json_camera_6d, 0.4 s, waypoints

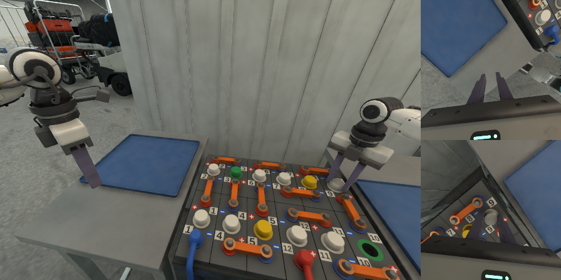R 422 143 563, 0 84 55, 56 45 -69, 37. L -296 96 427, 0 84 54, 73 37 -57, 30. Base. Camera 464, 0 -84 -54
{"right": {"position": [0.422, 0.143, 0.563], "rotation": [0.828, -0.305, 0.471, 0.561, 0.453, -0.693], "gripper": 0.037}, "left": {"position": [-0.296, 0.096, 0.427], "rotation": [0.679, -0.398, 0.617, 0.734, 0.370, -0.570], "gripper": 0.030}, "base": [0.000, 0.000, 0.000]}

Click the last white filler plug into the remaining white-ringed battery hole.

{"right": {"position": [0.422, 0.156, 0.571], "rotation": [0.824, -0.314, 0.471, 0.566, 0.450, -0.691], "gripper": 0.000}, "left": {"position": [-0.294, 0.096, 0.427], "rotation": [0.680, -0.398, 0.616, 0.734, 0.371, -0.570], "gripper": 0.030}, "base": [0.000, 0.000, 0.000]}
